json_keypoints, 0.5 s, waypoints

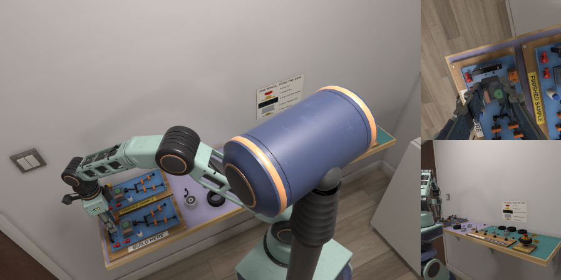R 527 346 98, -1 0 -100, 94 -35 -1, 30. Base. Camera -187 396 1005, 57 -43 -70, -68 -72 -11
{"arm": {"points": [527.6, 345.6, 217.7, 502.9, 354.4, 97.9, 550.2, 336.8, 97.5]}, "base": [0.0, 0.0, 0.000]}

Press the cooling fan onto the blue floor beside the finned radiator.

{"arm": {"points": [526.4, 346.3, 195.7, 507.2, 352.9, 75.8, 543.6, 339.4, 75.5]}, "base": [0.0, -0.2, 0.000]}
